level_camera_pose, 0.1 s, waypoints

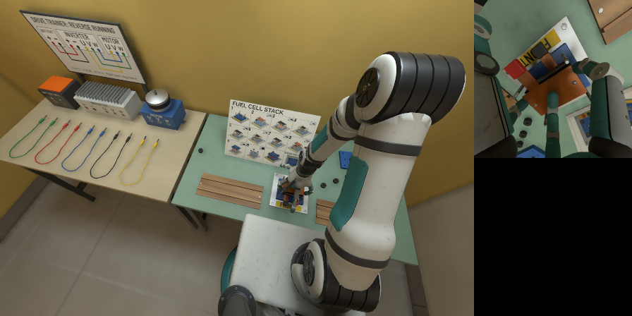R 263 835 343, 0 100 -3, 24 3 97, 144, tips 0 -119 127, 57 -17 147, 68 94 130, 2 -4 136, -54 -16 148. Base. Camera 909, 0 86 51, 100 0 0
R566709336500600497524503597144t500500500i500500500m500500500r500500500l500500500 B500500500

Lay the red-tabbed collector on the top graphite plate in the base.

R566708336500600497524503597142t500500501i488502499m500501499r499500500l512501499
